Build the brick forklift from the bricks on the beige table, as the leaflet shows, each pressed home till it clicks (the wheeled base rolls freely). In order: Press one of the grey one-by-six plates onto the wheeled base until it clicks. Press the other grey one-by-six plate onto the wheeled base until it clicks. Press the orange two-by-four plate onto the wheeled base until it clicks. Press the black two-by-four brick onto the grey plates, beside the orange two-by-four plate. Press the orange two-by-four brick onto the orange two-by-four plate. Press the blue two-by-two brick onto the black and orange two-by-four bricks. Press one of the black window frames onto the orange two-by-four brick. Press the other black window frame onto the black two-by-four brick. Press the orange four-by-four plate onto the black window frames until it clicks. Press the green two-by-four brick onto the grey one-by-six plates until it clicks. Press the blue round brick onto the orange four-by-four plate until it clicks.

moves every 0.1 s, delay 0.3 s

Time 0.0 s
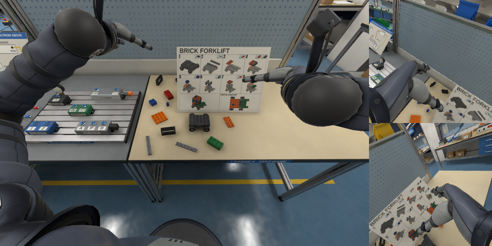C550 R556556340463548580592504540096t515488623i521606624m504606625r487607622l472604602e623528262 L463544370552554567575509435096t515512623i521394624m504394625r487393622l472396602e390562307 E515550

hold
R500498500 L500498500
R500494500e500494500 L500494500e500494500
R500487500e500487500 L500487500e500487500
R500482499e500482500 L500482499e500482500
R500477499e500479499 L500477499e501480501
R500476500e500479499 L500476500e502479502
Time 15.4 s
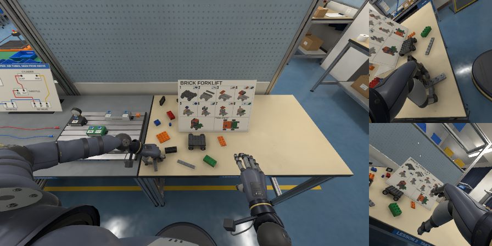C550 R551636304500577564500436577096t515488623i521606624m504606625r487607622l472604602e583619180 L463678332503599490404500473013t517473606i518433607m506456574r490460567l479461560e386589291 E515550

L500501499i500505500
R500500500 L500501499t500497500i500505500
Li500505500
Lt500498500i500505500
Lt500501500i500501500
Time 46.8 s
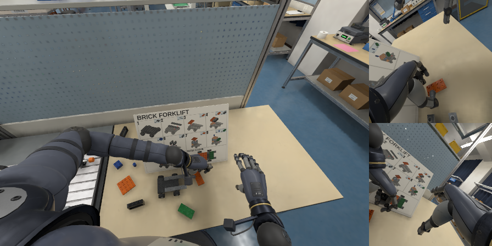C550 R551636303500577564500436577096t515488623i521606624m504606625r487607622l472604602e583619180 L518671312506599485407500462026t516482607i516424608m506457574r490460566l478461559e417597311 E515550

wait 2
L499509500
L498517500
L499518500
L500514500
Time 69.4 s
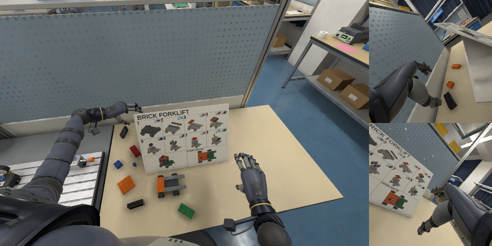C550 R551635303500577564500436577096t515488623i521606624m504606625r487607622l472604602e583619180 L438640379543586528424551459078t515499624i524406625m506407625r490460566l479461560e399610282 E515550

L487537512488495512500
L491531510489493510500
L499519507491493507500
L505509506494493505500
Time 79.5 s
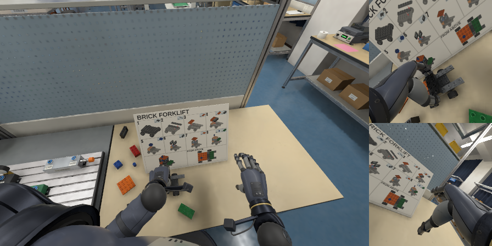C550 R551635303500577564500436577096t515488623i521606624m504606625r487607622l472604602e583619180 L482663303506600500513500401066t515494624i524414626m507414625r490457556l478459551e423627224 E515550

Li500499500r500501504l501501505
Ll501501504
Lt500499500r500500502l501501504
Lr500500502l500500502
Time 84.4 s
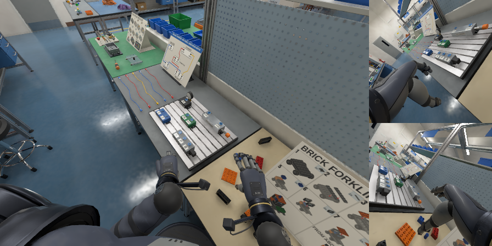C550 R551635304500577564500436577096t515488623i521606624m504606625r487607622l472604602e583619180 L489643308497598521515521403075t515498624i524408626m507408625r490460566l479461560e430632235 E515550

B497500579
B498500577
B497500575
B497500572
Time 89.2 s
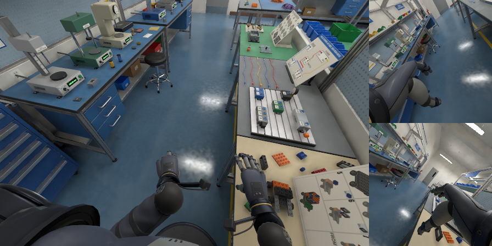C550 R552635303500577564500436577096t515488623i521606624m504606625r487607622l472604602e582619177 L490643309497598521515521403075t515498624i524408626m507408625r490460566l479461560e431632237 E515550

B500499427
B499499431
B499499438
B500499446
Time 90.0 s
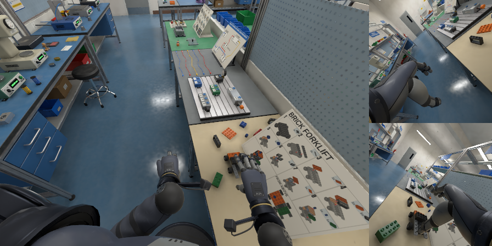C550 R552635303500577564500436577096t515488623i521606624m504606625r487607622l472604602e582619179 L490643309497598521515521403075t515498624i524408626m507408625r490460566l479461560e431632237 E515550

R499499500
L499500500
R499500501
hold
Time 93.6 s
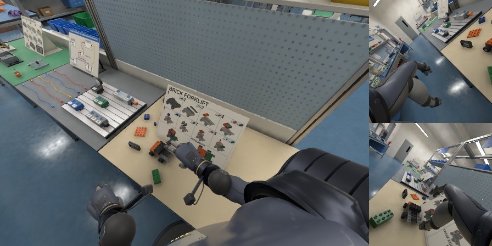C550 R493639321461582542443443559082t515499624i523597625m506595625r490540567l479539560e601615257 L439643280484598513576521439075t515498624i524408626m507408625r490460566l479461560e445632186 E472550

R550505508491497490500i500499500m500499500e540438532
R550498501494497491500e536432521
R543495495496497494500e527440507
R533494491497497495500e518457493
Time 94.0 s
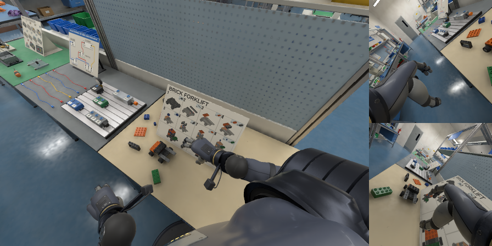C550 R516644326473593526433463564077t515501624i524594625m506593625r490540566l479539560e618594272 L439643280484598513576521439075t515498624i524408626m507408625r490460566l479461560e445632186 E472550

R528493490498497495500e512472479
R527493491499498495500e507490458
R523494492500499496500e500507446
R519495493e493516445
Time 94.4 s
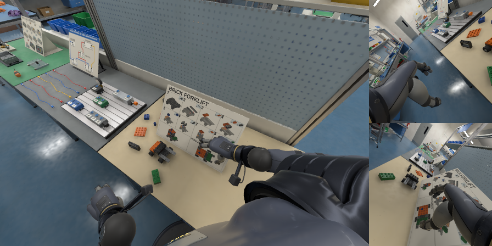C550 R532641322479596521427471562077t515501624i524593625m506593625r490540566l479539560e627573269 L439643280484598513576521439075t515498624i524408626m507408625r490460566l479461560e445631186 E472550

R516495493500499498500e489517450
R515495493500498498500e486516455
R514495493500498498500e486512462
R520494492500498497500e483511460
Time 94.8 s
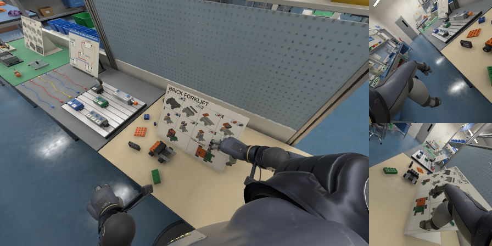C550 R540638320482596521426473561077t515501624i524593625m506593625r490540566l479539560e625578247 L439642280484598513576521439075t515498624i524408626m507408625r490460566l479461560e445632186 E472550

R532490488500497495500e474512448
R542485484500496495500e467511446
R546483485501495495500e470508457
R548483492502494494500e479508475
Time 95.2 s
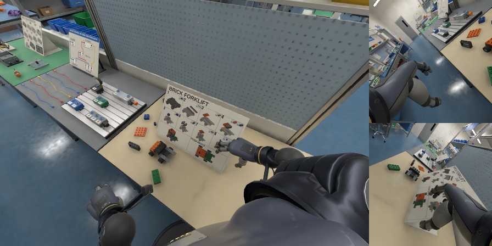C550 R552635315487597520422477559077t515501624i524593625m506593625r490540566l479539560e617583226 L439643280484598513576521439075t515498624i524408626m507408625r490460566l479461560e445632186 E472550

R548484505503493495500e487517496
R548485517503493496500e493528515
R547487526503494497500e498534530
R545489530504494498500e500535540
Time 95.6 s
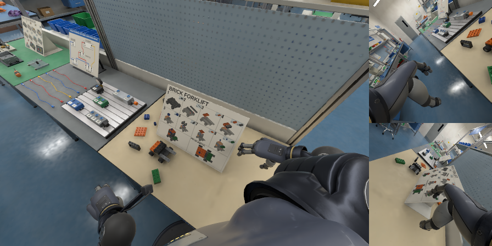C550 R573627314492597524416480550077t515501624i524593625m506593625r490540566l479539560e606588214 L439642280484598513576521439075t515498624i524408626m507408625r490460566l479461560e445632187 E472550

R544491532505494499500e504528545
R543491533504494500500e513512544
R543492534504494500500
R542493533505494500500
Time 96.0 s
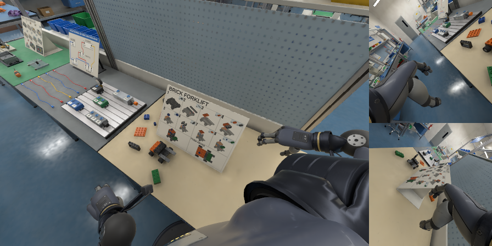C550 R592622326490595529411478541077t515501624i524593625m506593625r490540566l479539560e606602229 L439643280484598513576521439075t515498624i524408626m507408625r490460566l479461560e445631186 E472550

R538494530505495501500
R532494527504496502500
R525496522503497501500
R518497516503497501500
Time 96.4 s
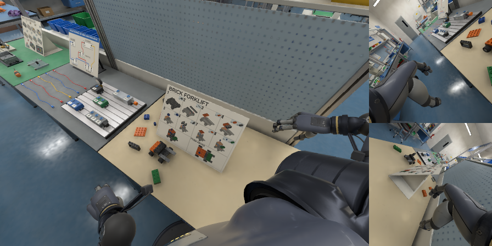C550 R610619340485593535409474531077t515501624i524593625m506593625r490540566l479539560e613600247 L439643280484598513576521439075t515498624i524408626m507408625r490460566l479461560e445631186 E472550

R509499508
R503500502
hold
hold
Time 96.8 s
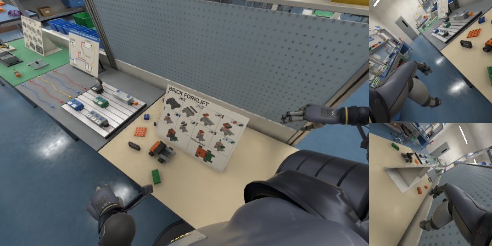C550 R616618346482591537408471526077t515501624i524593625m506593625r490540566l479539560e616598256 L439643280484598513576521439075t515498624i524408626m507408625r490460566l479461560e445631186 E472550

hold
hold
R500502500 L500502500
R500507500e501506498 L500507500e500508500
R499514500e501514498 L500514500e500516500
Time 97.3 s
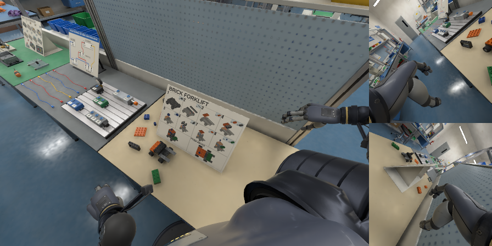C550 R616618346483591537408471527077t515501624i524593625m506593625r490540566l479539560e616598256 L439643280484598513576521439075t515498624i524408626m507408625r490460566l479461560e445631186 E472550

R499520500e500520499 L500520500e500520500
R500524500e499522499 L500525500e500520498
R500526500e499523499 L500526500e499520497
R500523500e499521500 L500522500e499520499
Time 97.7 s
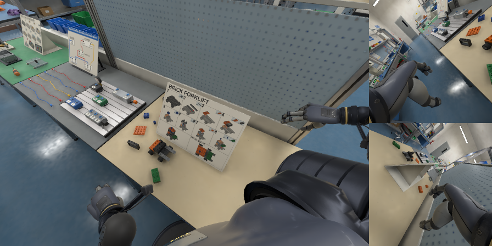C550 R616619346483591537408471527077t515501624i524593625m506593625r490540566l479539560e617597256 L439643280484598513576521439075t515498624i524408626m507408625r490460566l479461560e445631186 E472550

R500520499e500520500 L500520499e500520500
R500519499e500520500 L499520499e500520500
R500519500e500520500 L499520500e500520500
R500519500e500520500 L500519500e500520501
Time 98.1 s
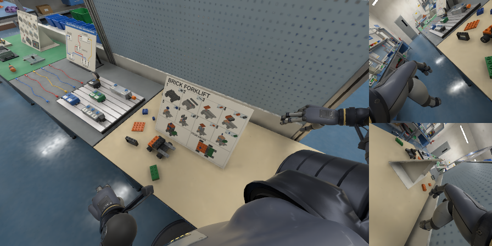C550 R616620346483591537408471527077t515501624i524593625m506593625r490540566l479539560e616598256 L439644280484598513576521439075t515498624i524408626m507408625r490460566l479461560e445631185 E472550

R500520500e500520500 L500520500e500520500
R500519500e500520500 L500519500e501520501
R500519500e500520500 L500519500e501520501
R499519500e500520500 L500519500e500520500
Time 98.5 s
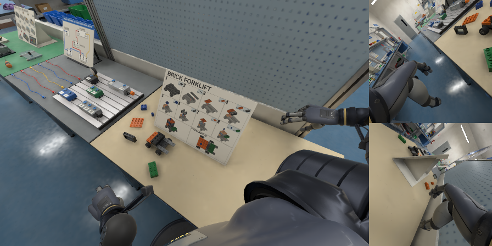C550 R616620346483591537408471527077t515501624i524593625m506593625r490540566l479539560e616597256 L439644280484598513576521439075t515498624i524408626m507408625r490460566l479461560e445630185 E472550

R499517500e501519499 L500517500e500520501
R500512500e502516500 L500512500e501520503
R500505500e501509500 L500505500e501511502
L500501500e500503501
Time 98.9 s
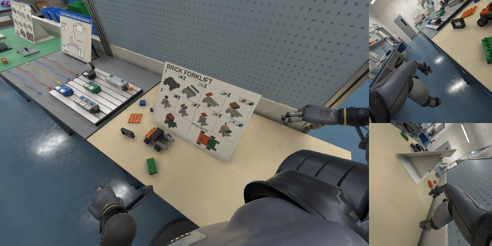C550 R616619346483591537408471527077t515501624i524593625m506593625r490540566l479539560e616597256 L439643280484598513576521439075t515498624i524408626m507408625r490460566l479461560e445630186 E472550

hold
hold
hold
R498500501502501493500
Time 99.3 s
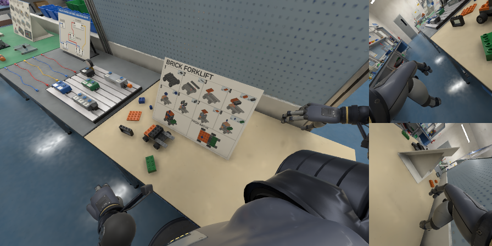C550 R616618346483591537408471527077t515501624i524593625m506593625r490540566l479539560e617597256 L439642280484598513576521439075t515498624i524408626m507408625r490460566l479461560e445632186 E472550

R495500504503501487500
R490499508504500484500
R485500513505498483500
R477503520505495487500
R469506527504491493500
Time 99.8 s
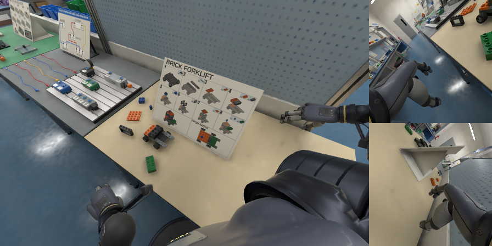C550 R615618348495591540405483527077t515501624i524593625m506593625r490540566l479539560e617597254 L439642280484598513576521439075t515498624i524408626m507408625r490460566l479461560e445632186 E472550

R463508532503490496500
R459510533502490498500e502495529
R457511531502490499500e501494531
R457512530502490499500e499495533
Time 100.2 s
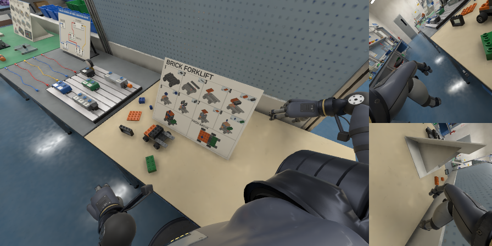C550 R604620358506589546401498517077t515501624i524593625m506593625r490540566l479539560e617596262 L439642280484598513576521439075t515498624i524408626m507408625r490460566l479461560e445632186 E472550

R457512530502490500500
R456511531501490500500
R455509530501489500500
R456508529501488500500
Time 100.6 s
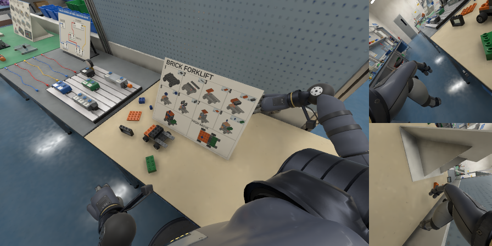C550 R585625372501587549400500502077t515501624i524593625m506593625r490540566l479539560e617594277 L439643280484598513576521439075t515498624i524408626m507408625r490460566l479461560e445632186 E472550

R457506527501487501500
R459503524501487501500
R469501517501490501500
R479500510500493501500
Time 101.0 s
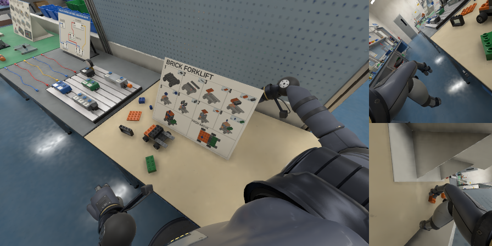C550 R563629386492587549402501482077t515501624i524593625m506593625r490540566l479539560e612590295 L439642280484598513576521439075t515498624i524408626m507408625r490460566l479461560e445632186 E472550

R484501506500495501500
R486500506500495500500
R488500505500496500500
R491500503500497500500
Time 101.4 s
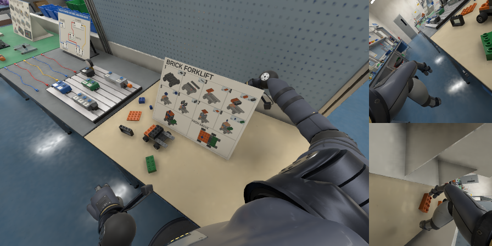C550 R552630392485587548405500470077t515501624i524593625m506593625r490540566l479539560e605592305 L439642280484598513576521439075t515498624i524408626m507408625r490460566l479461560e445632186 E472550

R493500502500498500500
R494500503500498500500
R496500502
hold
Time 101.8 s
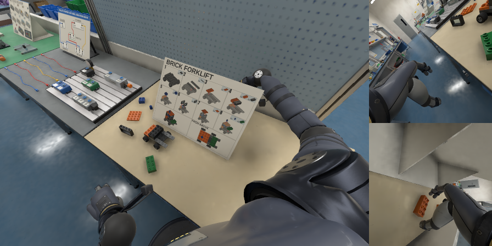C550 R548630393484587547406501466077t515501624i524593625m506593625r490540566l479539560e601593308 L439643280484598513576521439075t515498624i524408626m507408625r490460566l479461560e445632186 E472550

hold
hold
hold
R500509500
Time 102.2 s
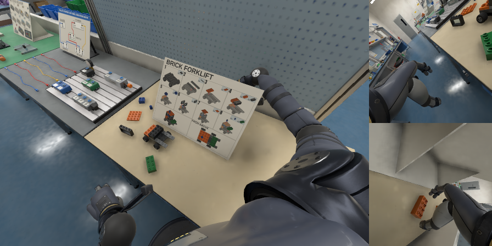C550 R547630394483587546407501464077t515501624i524593625m506593625r490540566l479539560e600593310 L439642280484598513576521439075t515498624i524408626m507408625r490460566l479461560e445632186 E472550

R500517499500499501500t500505500i500496500m500496500
R500518499t500506500i500495500m500495500
R500514500t500506500i500495500m500495500
R500508500t500505500i500495500m500495500
R500502500t500505500i500495500m500495500
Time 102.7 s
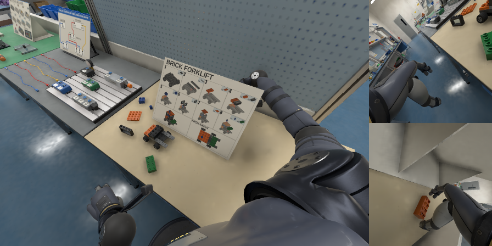C550 R547635394482587546407500464072t515504624i524591625m506590625r490540566l479539560e599595309 L439642280484598513576521439075t515498624i524408626m507408625r490460566l479461560e445632186 E472550

Rt499505500i500495500m500495500
Rt499500500i500495500m501500500
Ri500495500m500501500
Ri500499500
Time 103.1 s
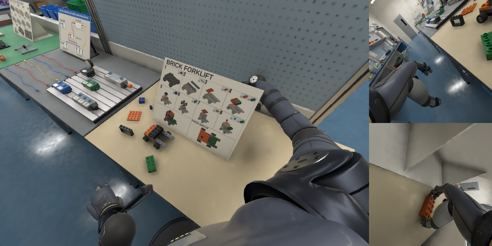C550 R547637394481587546407499463062t516509624i523586625m506585625r490540566l479539560e598596309 L439642280484598513576521439075t515498624i524408626m507408625r490460566l479461560e445632186 E472550

Rt501506500i500498500m500497499
Rt501511500i500496500m500495499r500500498l500500498
Rt501513499i500494500m500494499r500500497
Rr500500497l501500497
Ri500493500m500493499r500500497
